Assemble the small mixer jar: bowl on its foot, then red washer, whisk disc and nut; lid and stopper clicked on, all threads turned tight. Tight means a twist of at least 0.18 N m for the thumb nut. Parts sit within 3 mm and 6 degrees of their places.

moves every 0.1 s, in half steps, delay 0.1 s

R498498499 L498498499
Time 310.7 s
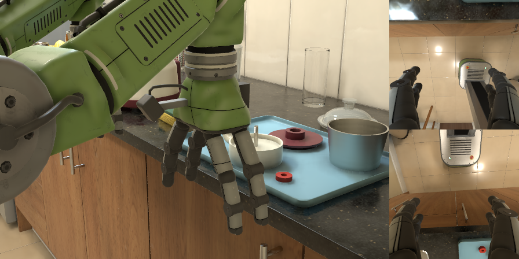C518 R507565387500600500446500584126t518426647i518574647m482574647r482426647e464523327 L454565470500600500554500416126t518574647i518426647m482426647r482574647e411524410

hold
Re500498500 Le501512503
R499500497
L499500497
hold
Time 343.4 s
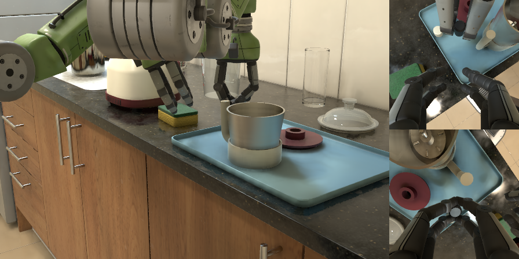C518 R524560494500600501400500496000t519502642i518507647m482504646r482496645e503516421 L497563496550586493487499401029t518523647i518477647m482477647r482522647e422536444

R507446465497396501500t499534469e503466481 L544502489477592449500e549506592
R508450464498396499500t499533470 L549500490473586454500
R508454459498396499500r500550445 L552498487468578463500
R507464449498394499500 L542496484475558475500
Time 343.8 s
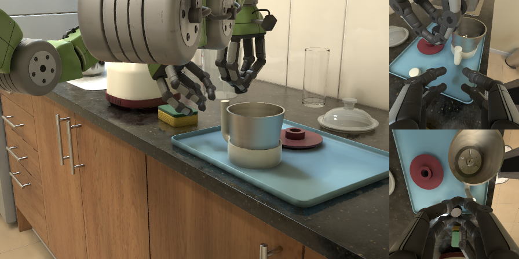C518 R526549487500600501430501428000t519504641i518509647m482504646r482496644e503512416 L507563493557560443430499429029t518523647i518477647m482477647r482522647e434534465

R510474439498396499500t499532471 L520494488489526487500
R510490430497396501500r500549446 L503498490497506496500
R508508425497396501500e493490442 Le501502503
R509524428498404499500
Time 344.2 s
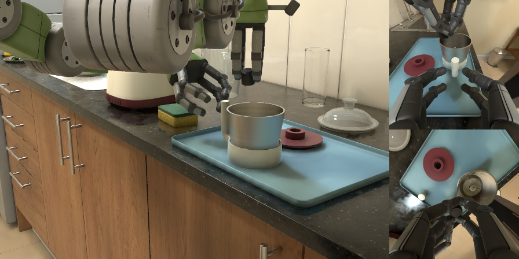C518 R528545475500600501500501400000t519504641i518509647m482504646r482498644e501510405 L511562491549550428417500444029t518523647i518477647m482477647r482522647e438531470

R511534436498418499500
R509532453498444499500
R505516478498474499500
hold
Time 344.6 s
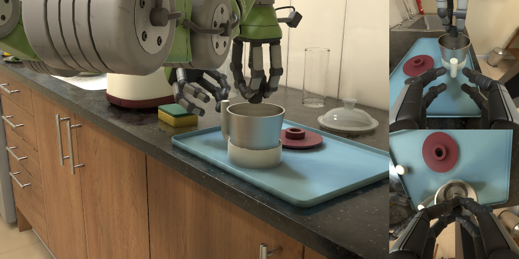C518 R530551463500600501548501412000t519504641i518509647m482505646r482497644e500517397 L511562491549550429417500444029t518523647i518477647m482477647r482522647e438531471

Rt499529477i500447448m500449449r500546455
R497498496499500502500t499525482i500450457m500453458r500542464
Rt499523484i500452461m500455463r500539468
R499500497t499524483i500452460m500455461r500540467
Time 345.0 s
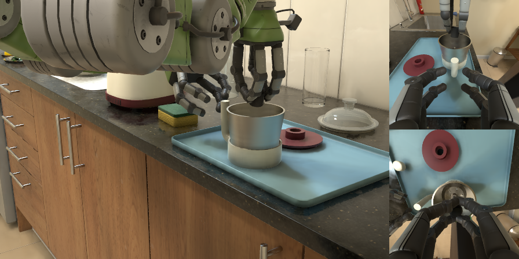C518 R530551463500600500549500413000t519503641i518509648m482505646r482498644e500516397 L511562491549550429417500443029t518523647i518477647m482477647r482522647e438531470

Ri500454461m500455462r500539468
Rm500454461
Rt499523483
hold
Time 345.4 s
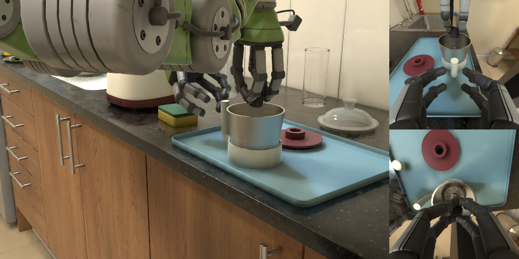C518 R530551463500600500549500413000t519504641i518508648m482505647r482499643e500516397 L511562491549550429418500443029t518523647i518477647m482477647r482522647e438531471

L497496496
hold
Rm500454460
R499498497m500455461
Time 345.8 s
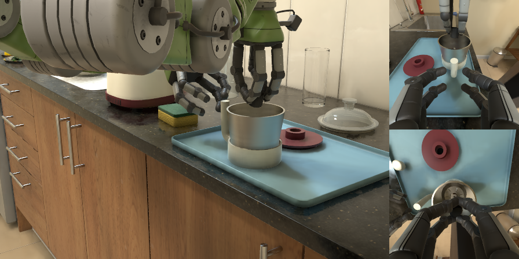C518 R530551463500600500549500413000t519504642i518508648m482505647r482499644e500516397 L510562491549550429418500443029t518523647i518477647m482477647r482522647e438531470

hold
R499502497 L500500496
R501520498m500454460 L508506484
R501538498 L518510471
